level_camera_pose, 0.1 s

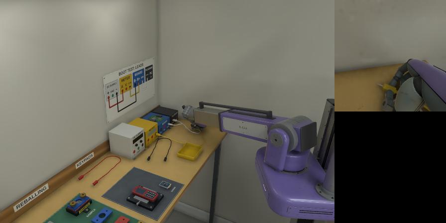R 197 848 1599, -15 91 40, 94 0 35, 0, tips 18 36 104, 19 57 103, 6 33 77, -8 29 70, -16 30 60. Base. Camera 845, 0 41 91, 100 0 0
R549712650485591540594500535000t500500500i500500500m500500500r500500500l500500500 B500500500

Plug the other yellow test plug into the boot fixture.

R549710649485591540594500535000t501514491i503487491m501499496r500499496l500501498
